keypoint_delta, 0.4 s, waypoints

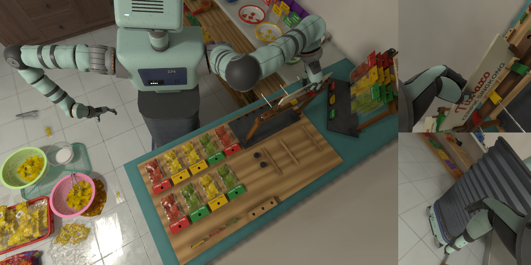R -497 1038 554, 0 100 -1, 82 1 57, 81, tips 13 -10 103, 18 89 104, 3 90 105. L 424 585 451, 22 97 8, -44 3 90, 2, tips 13 -31 104, 18 -46 105, 3 -45 105. Base. Camera 1749, 4 91 41, 100 -4 0

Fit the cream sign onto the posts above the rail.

R500500500 L500511501501501494496501502t500492498i499505498m500504498 B500500500
